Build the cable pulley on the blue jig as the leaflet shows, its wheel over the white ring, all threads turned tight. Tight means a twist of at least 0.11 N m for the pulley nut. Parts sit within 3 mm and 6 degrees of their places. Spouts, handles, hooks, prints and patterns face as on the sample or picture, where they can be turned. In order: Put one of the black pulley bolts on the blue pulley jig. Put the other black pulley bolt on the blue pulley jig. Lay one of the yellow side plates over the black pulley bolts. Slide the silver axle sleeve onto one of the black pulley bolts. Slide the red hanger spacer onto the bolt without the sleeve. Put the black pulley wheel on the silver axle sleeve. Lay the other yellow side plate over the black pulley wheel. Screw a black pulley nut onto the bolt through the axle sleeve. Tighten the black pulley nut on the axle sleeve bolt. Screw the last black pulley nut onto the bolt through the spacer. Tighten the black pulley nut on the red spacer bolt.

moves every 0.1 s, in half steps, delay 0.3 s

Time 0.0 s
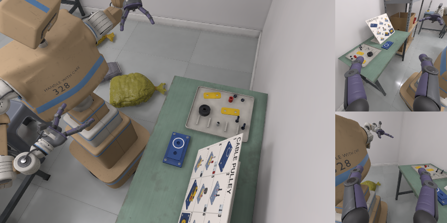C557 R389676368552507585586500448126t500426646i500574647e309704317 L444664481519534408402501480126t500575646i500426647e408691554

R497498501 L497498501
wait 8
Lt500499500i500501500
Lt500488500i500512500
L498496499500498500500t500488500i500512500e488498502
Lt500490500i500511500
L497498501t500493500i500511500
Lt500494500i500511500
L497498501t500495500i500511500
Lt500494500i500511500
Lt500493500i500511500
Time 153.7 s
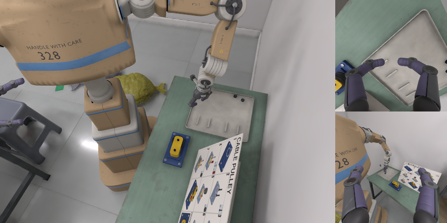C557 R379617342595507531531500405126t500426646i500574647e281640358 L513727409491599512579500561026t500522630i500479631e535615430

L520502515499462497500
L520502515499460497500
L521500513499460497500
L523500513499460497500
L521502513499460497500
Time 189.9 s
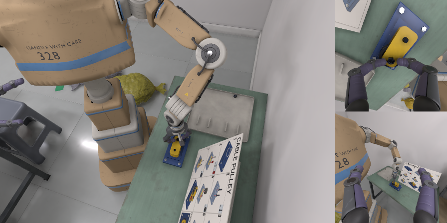C557 R379617342595507531531500405126t500426646i500574647e280640358 L485734362500600500411500455021t500520630i500482631e517626385

L499498502500386500500
L499498502500384500500
L501498503501388498500
L499498502500384500500
L499496502500388500500e500510506
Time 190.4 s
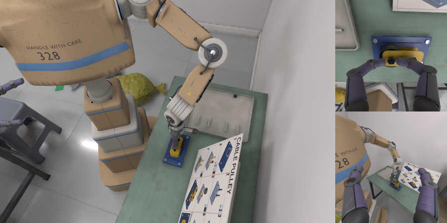C557 R379617342595507531531500405126t500426646i500574647e281640358 L485734362499600500493500400022t500519630i500481630e518630389

L499496502500388500500
L499498502500386500500
L499498502500384500500
L501498503500386500500
L499498502500386500500
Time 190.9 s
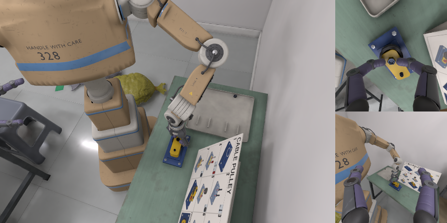C557 R379617342595507531531500405126t500426646i500574647e281640358 L485734362499600500581500442022t500519630i500481630e518634393

L499498502501384498500
L499498502500384500500
L499498502500386500500e498510506
L501498503500386500500
L500496500500384500500
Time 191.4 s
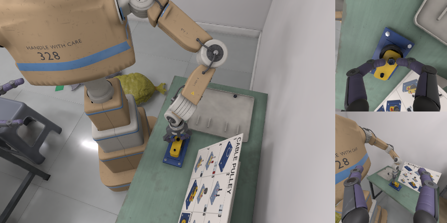C557 R379617342595507531531500405126t500426646i500574647e281640358 L485734362500600500592500539022t500519630i500481630e518638396

L499498502500386500500t500495500i500505500
L499498502501386498500
L499498502501394498500t500496500i500505500
L499498502498432499500t500501499i500501499
Lt500500499i500503498
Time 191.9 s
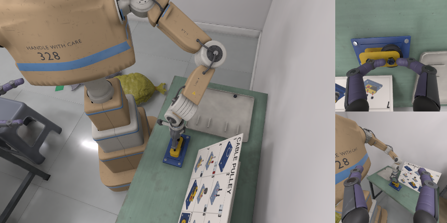C557 R379617342595507531531500405126t500426646i500574647e281640358 L485734362500600500513500599017t500517630i500483630e517642398

Lt500498498i500506497
L499496502t500496498i500507497
Lt500495498i500507497
L499496502500508500500i500507497
L499496502500544500500
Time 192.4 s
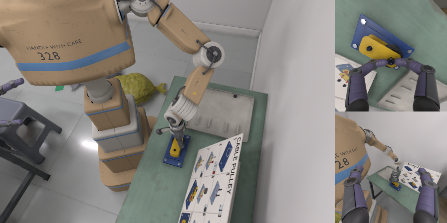C557 R379617342595507531531500405126t500426646i500574647e281640358 L485734362500600500473500596012t500515629i500486630e517643399

L499496502500586500500e502484486
L499498502502608501500t500495498i500508497
L499498502500612500500
L499496502500614500500
L499496502500614500500
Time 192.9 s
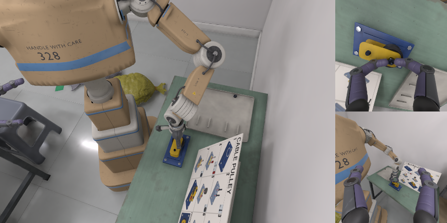C557 R379617342595507531531500405126t500426646i500574647e281639358 L485734362500600500513500599011t500514629i500486630e517641398

L499498502500614500500
L499498502500614500500e502482484
L499498502500612500500
L499496502500612500500
L499496502502612501500
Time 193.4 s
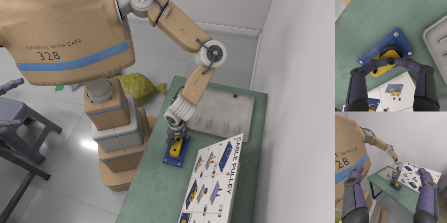C557 R379617342595507531531500405126t500426646i500574647e281640358 L485734362500600500591500541011t500514630i500487630e518637395

L499498502500612500500
L499498502500612500500
L499498502500614500500
L499498502500612500500e495482481
L499496502500614500500
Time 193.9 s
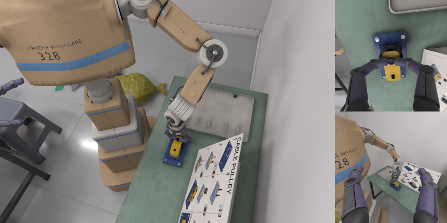C557 R379617342595507531531500405126t500426646i500574647e281640358 L485734362500600500583500444011t500514630i500487630e518634392

L499496502500614500500
L499498502500614500500
L499498502500614500500
L499496502500614500500
L499496502500614500500
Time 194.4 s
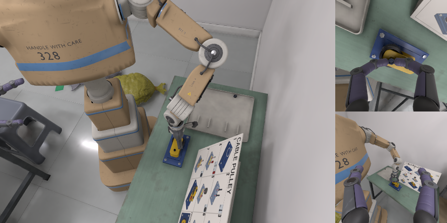C557 R379617342595507531531500405126t500426646i500574647e281640358 L485734362500600500497500400011t500514630i500487631e518629388

L499498502500612500500e493478480
L499498502500612500500
L499496502500614500500
L499496502500614500500
L499498502500606500500t500497498i500506496
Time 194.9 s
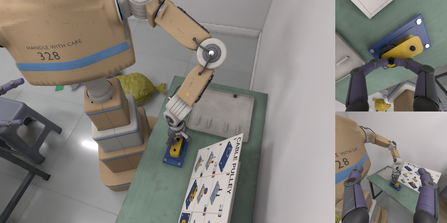C557 R379617342595507531531500405126t500426646i500574647e280640358 L485734362500600500413500450011t500514630i500487631e516625384

L499498502500576500500t500499500i500502499
L499496502500530500500t500501500i500499500
L499496502500466500500t500503500i500497500
L501498503500416500500t500505500i500496500
L501498503500390500500t500504500
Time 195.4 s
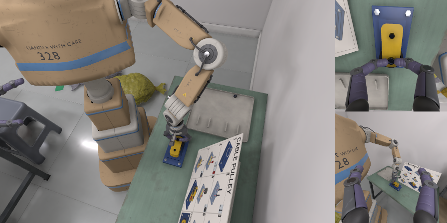C557 R379617342595507531531500405126t500426646i500574647e281640358 L485734362500600500405500531012t500515630i500486631e515622382

L501498503500384500500
L499498502500386500500i500499500
L499498502500388500500
L501498503500386500500e503512510
L501498503500384500500
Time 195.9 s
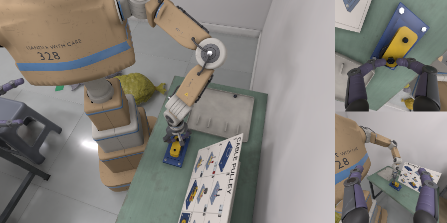C557 R379617342595507531531500405126t500426646i500574647e281640358 L485734362500600500411500454021t500519630i500482631e517626386

L499498502498386499500
L499498502501386498500
L499496502500386500500
L499496502500386500500
L499498502500384500500
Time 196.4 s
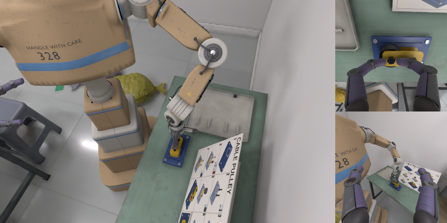C557 R379617342595507531531500405126t500426646i500574647e281640358 L485734362500600500493500400022t500520630i500481631e518630389

L499498502500388500500
L499498502500386500500e498512506
L499498502501386498500
L499498502500386500500
L499498502500386500500
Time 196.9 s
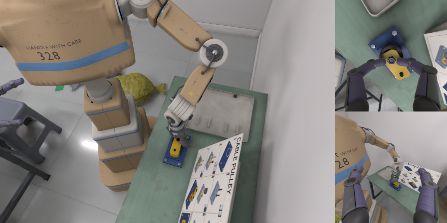C557 R379617342595507531531500405126t500426646i500574647e281640358 L485734362500600500582500442022t500520630i500481631e518634393

L501498503500384500500
L501498503501386498500
L499498502500388500500
L499498502498386499500e496510505
L499496502500386500500
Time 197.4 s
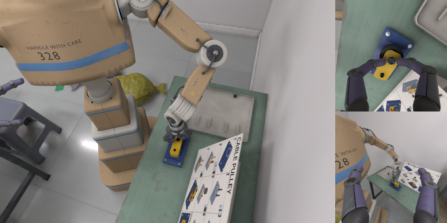C557 R379617342595507531531500405126t500426646i500574647e281640358 L485734362500600500595500531022t500520630i500481631e518637395

L499496502500388500500t500494500i500506500
L499498502500388500500
L499498502500394500500i500506500
L499498502500432500500t500501500i500502499
L501498503500472500500t500500499i500505497
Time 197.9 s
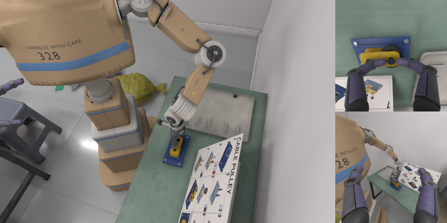C557 R379617342595507531531500405126t500426646i500574647e281640358 L485734362500600500514500599016t500517630i500484631e517641398

Lt500498497i500507495
Lt500496497i500507495
L499498502498508499500t500495498i500508497
L499498502498546499500i500507497
L499498502500586500500
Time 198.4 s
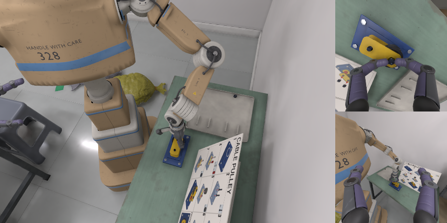C557 R379617342595507531531500405126t500426646i500574647e281640358 L485734362500600500473500596011t500515629i500487630e517643399

L501498503500606500500e502484484
L499498502500610500500
L501498503500612500500
L499498502500612500500
L501498503500612500500
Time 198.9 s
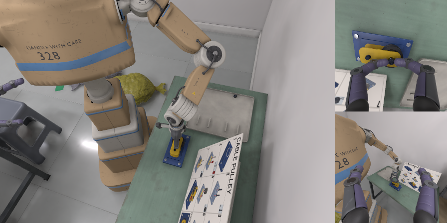C557 R379617342595507531531500405126t500426646i500574647e281640358 L485734362500600500533500595011t500514629i500487630e517640397

L499498502500612500500
L499498502499610502500e502482486
L500498500499612502500
L500498500500610500500
L499498502500610500500
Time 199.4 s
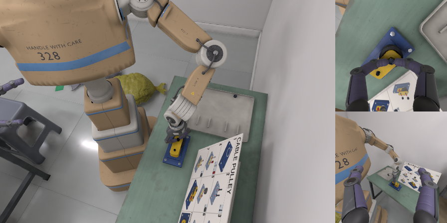C557 R379617342595507531531500405126t500426646i500574647e281640358 L485734362500600500597500523011t500514629i500487630e518636395

L499498502500612500500
L499498502500612500500
L499498502500612500500
L497498501500612500500e495482481
L497498501499612502500
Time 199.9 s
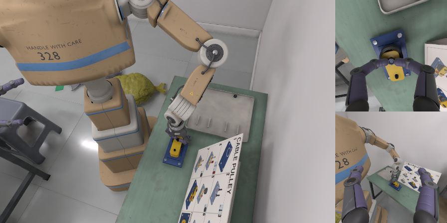C557 R379617342595507531531500405126t500426646i500574647e281640358 L485734362500600500572500431011t500514629i500487630e518633392

L499498502500612500500
L499498502500610500500
L499498502500610500500
L499498502500612500500
L499498502500612500500
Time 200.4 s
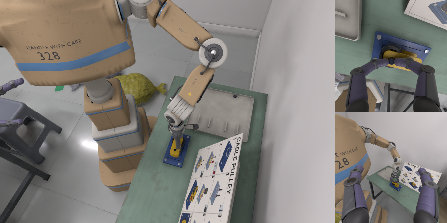C557 R379617342595507531531500405126t500426646i500574647e281640358 L485734362500600500480500402011t500514629i500487630e517629388

L499498502500612500500e491480479
L499498504500612500500
L499498502500612500500
L499498504500606500500i500506497
L501498503500572500500t500499499i500502499
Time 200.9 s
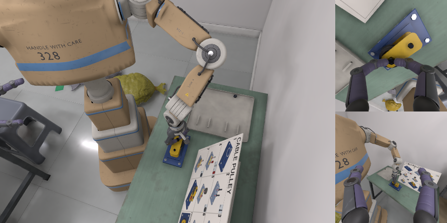C557 R379617342595507531531500405126t500426646i500574647e281640358 L485734362500600500407500464011t500514629i500487630e516625384

Lt500501500i500499500
L501498503500468500500t500504500i500497500
L499498502500416500500t500505500i500496500
L499498502500392500500t500503500
L501498503500386500500
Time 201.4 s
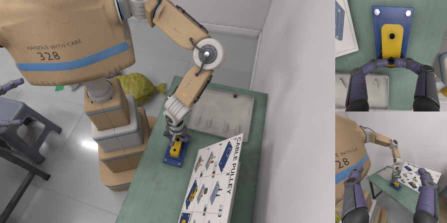C557 R379617342595507531531500405126t500426646i500574647e280640358 L485734362501600500403501523013t500515629i500486631e515623382

L501496503500388500500
L499496502498386499500i500499500e503512510
L499498502498388499500t500501501
L499498502500388500500
L501498503500388500500
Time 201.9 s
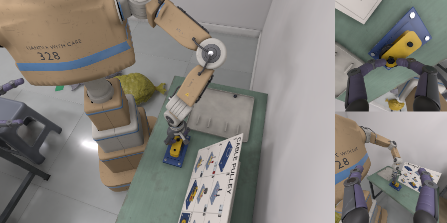C557 R379617342595507531531500405126t500426646i500574647e281640358 L485734362500600501425500434020t500519629i500482631e517627386

L499498502500390500500
L499498502500388500500
L499498502500388500500
L499498502500388500500
L499498502500390500500t500494500i500505500e498510506
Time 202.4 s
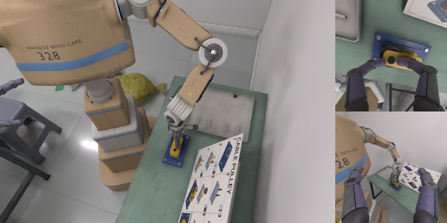C557 R379617342595507531531500405126t500426646i500574647e281640358 L485734362499600500517500401022t500520630i500481631e518631390

L499498502501390498500
L499496502501396498500i500505500
L499498504500432500500t500502500i500505500
L499498502500472500500t500500499i500502499
Lt500498498i500504497
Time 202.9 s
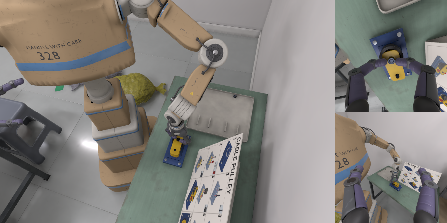C557 R379617342595507531531500405126t500426646i500574647e281639358 L485734362500600500592500461014t500515630i500485631e518635393

Lt500495497i500506496
L501498503500504500500t500494497i500508496
L501498503500512500500t500497498i500503498
L501498503500524500500t500496499i500506498
L499500502497540501500t500495498i500507497
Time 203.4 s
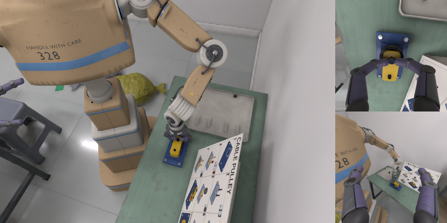C557 R379617342595507531531500405126t500426646i500574647e281639358 L485734362500600500598500481011t500515629i500488630e518635393

L499502502497558501500i500508497
L501502503500582500500t500494498i500509496
L499502502500602500500
L499502502500606500500t500493497i500511495
L499502502500602500500e495484481
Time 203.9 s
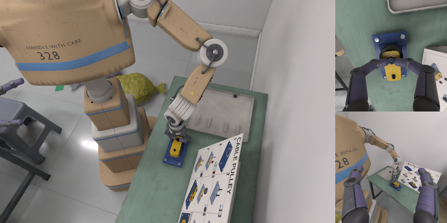C557 R379617342595507531531500405126t500426646i500574647e281639358 L485734362500600499585500448011t500515629i500487630e518634393

L499502502500588500500i500512494
L499502502500578500500t500492496i500513493
L499502502500568500500
L499502502500560500500t500491496i500515492
L499502502500552500500
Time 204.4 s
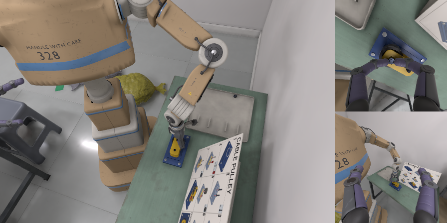C557 R379617342595507531531500405126t500426646i500574647e281639358 L485734362500600500517500401010t500514629i500487630e518630389

L499502502500546500500t500490495i500516491
L499502502500540500500i500517490
L499502502500536500500
L499502502500526500500t500488494i500519489
L499502502500514500500
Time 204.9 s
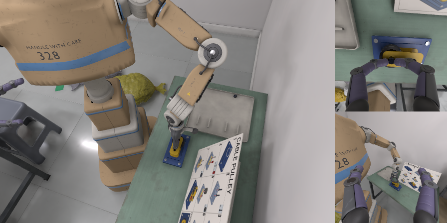C557 R379617342595507531531500405126t500426646i500574647e281639358 L485734362500600500469500405011t500514629i500487630e517629388

L499502502500510500500t500487492i500521487
L499502502500508500500
L499498502500498500500
hold
Li500522486
